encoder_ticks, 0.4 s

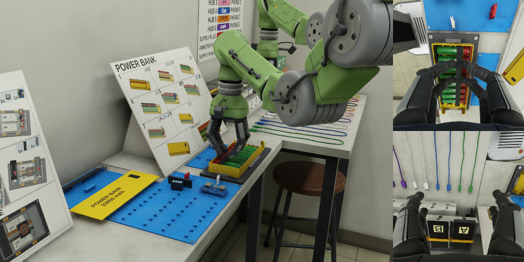R joints 52 -24 84 46 130 135 -12, 327 -514 144, 0 0 -100, 0 100 0, 126, tips 18 -74 147, 18 74 147, -18 74 147, -18 -75 146. L joints -50 -1 33 73 132 132 -4, 351 -125 48, 0 0 -100, 99 -11 0, 8, tips 18 12 146, 18 -12 147, -18 -12 147, -18 12 146. Torso joints 767. Base. Camera 127 829 420, 29 -90 -31, -95 -32 3
2639,1778,3004,2573,3522,3584,1910,126,18,-74,147,18,74,147,-18,74,147,-18,-75,146,1479,2033,2425,2876,3545,3549,1997,8,18,12,146,18,-12,147,-18,-12,147,-18,12,146,767,0,0,2048

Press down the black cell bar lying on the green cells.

2639,1778,3004,2573,3522,3584,1911,126,18,-74,147,18,74,147,-18,74,147,-18,-74,146,1479,2038,2410,2874,3561,3526,2013,9,18,12,146,18,-13,147,-18,-12,147,-18,12,147,767,0,0,2048
